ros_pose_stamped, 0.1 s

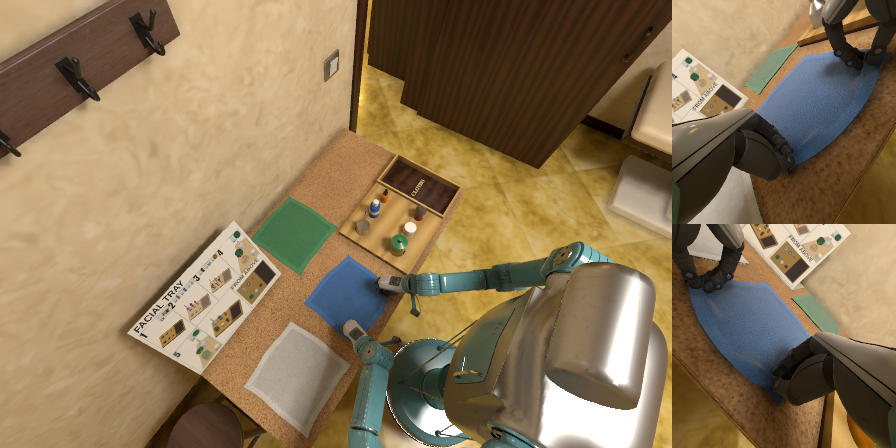R 419 -78 16, 0 1 -100, 99 12 0, 1, tips 17 42 122, 22 57 125, 4 58 125. L 434 114 16, 1 0 -100, -96 29 -1, 0, tips 15 -44 122, 19 -59 125, 3 -56 124. Base. Camera 384 325 1223, 25 -39 -89, -83 -55 1
right_pose: {position: {x: 0.4187, y: -0.0778, z: 0.0164}, orientation: {x: -0.662, y: -0.750, z: -0.004, w: 0.001}}
right_gripper: {position: 0.0008}
right_thumb: {thumb_x: 0.0173, thumb_y: 0.0415, thumb_z: 0.1224}
right_index: {index_x: 0.0225, index_y: 0.0568, index_z: 0.1248}
right_middle: {middle_x: 0.0042, middle_y: 0.0580, middle_z: 0.1245}
left_pose: {position: {x: 0.4345, y: 0.1138, z: 0.0163}, orientation: {x: -0.594, y: 0.804, z: -0.002, w: 0.002}}
left_gripper: {position: 0.0000}
left_thumb: {thumb_x: 0.0150, thumb_y: -0.0439, thumb_z: 0.1218}
left_index: {index_x: 0.0191, index_y: -0.0590, index_z: 0.1248}
left_middle: {middle_x: 0.0027, middle_y: -0.0557, middle_z: 0.1240}
base: {forward: 0.0000, left: 0.0000, turn_left: 0.000}

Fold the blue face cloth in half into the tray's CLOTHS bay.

right_pose: {position: {x: 0.4187, y: -0.0779, z: 0.0204}, orientation: {x: -0.662, y: -0.750, z: 0.000, w: 0.002}}
right_gripper: {position: 0.0000}
right_thumb: {thumb_x: 0.0200, thumb_y: 0.0729, thumb_z: 0.1050}
right_index: {index_x: 0.0190, index_y: 0.0335, index_z: 0.1134}
right_middle: {middle_x: 0.0049, middle_y: 0.0453, middle_z: 0.1193}
left_pose: {position: {x: 0.4351, y: 0.1160, z: 0.0213}, orientation: {x: -0.596, y: 0.803, z: 0.001, w: 0.001}}
left_thumb: {thumb_x: 0.0199, thumb_y: -0.0735, thumb_z: 0.1048}
left_index: {index_x: 0.0200, index_y: -0.0347, index_z: 0.1136}
left_middle: {middle_x: 0.0044, middle_y: -0.0446, middle_z: 0.1183}
base: {forward: 0.0002, left: -0.0002, turn_left: 0.000}
